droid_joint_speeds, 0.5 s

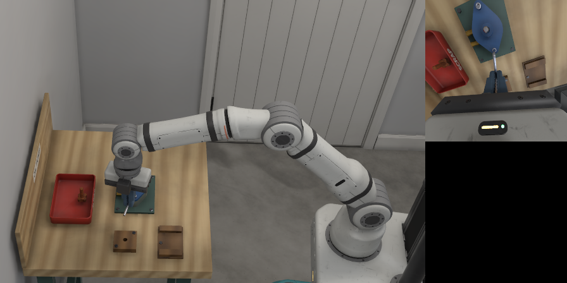R joints -8 41 66 0 75 -75, 701 92 80, -2 0 -100, -99 12 2, 4. Torso joints 374. Camera 493 1197 1427, 1 -71 -70, -99 -10 9

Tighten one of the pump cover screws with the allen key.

[0.02, 0.08, -0.13, -0.01, 0.07, 0.44, 1.00, 0.000]
